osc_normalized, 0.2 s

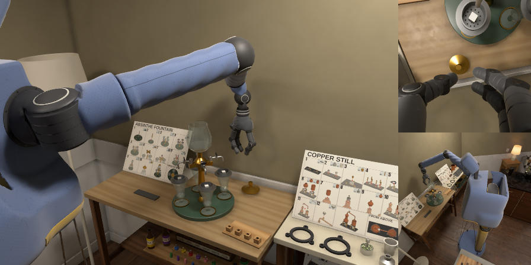R 918 -486 228, -2 1 -100, 47 88 0, 25, tips 0 -24 176, 15 24 178, -15 24 178. Base. Camera -540 -864 891, 87 36 -35, 36 -93 -6

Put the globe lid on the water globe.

[0.044, -0.113, -0.299, -0.002, 0.000, -0.096, 0.63, 0.000, -0.014, 0.009, 0.000, 0.000, 0.000, 0.000, 0.000, 0.000, 0.000, 0.000, 0.000]
